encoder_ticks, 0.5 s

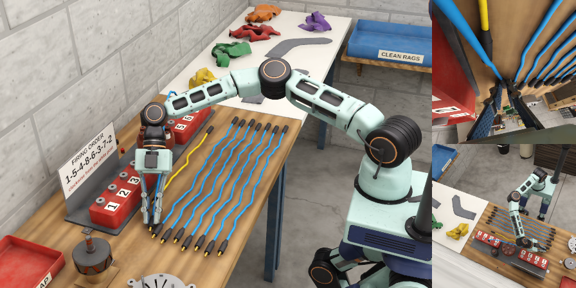R joints -158 -77 -113 65 -24 67 94, 598 262 23, -22 64 -74, -95 -32 0, 13. Torso joints 313. Base. Camera 52 1094 924, 32 -76 -56, -93 -38 -2
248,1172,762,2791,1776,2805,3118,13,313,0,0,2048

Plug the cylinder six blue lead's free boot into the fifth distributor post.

237,1231,762,2810,1746,2816,3109,0,313,0,0,2048
